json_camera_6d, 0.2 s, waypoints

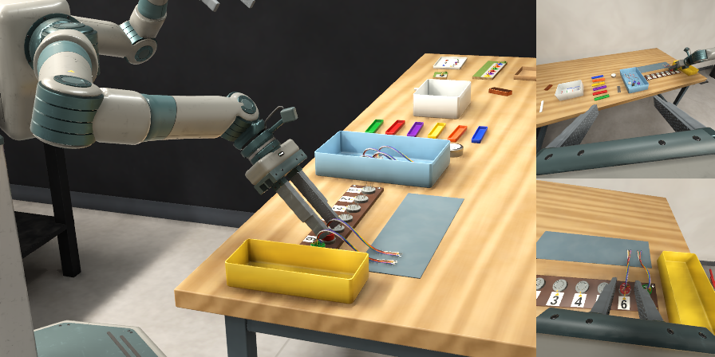R 107 85 1604, 65 76 -4, -45 34 -82, 40. L -89 -432 2199, 66 67 -34, -60 21 -77, 128. Camera 1492, -5 -93 -35
{"right": {"position": [0.107, 0.085, 1.604], "rotation": [0.613, -0.551, -0.566, -0.453, 0.341, -0.824], "gripper": 0.040}, "left": {"position": [-0.089, -0.432, 2.199], "rotation": [0.443, -0.716, -0.539, -0.604, 0.205, -0.770], "gripper": 0.128}}

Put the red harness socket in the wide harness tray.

{"right": {"position": [0.108, 0.089, 1.606], "rotation": [0.614, -0.550, -0.566, -0.453, 0.342, -0.823], "gripper": 0.040}, "left": {"position": [-0.089, -0.432, 2.199], "rotation": [0.442, -0.717, -0.539, -0.604, 0.206, -0.770], "gripper": 0.128}}
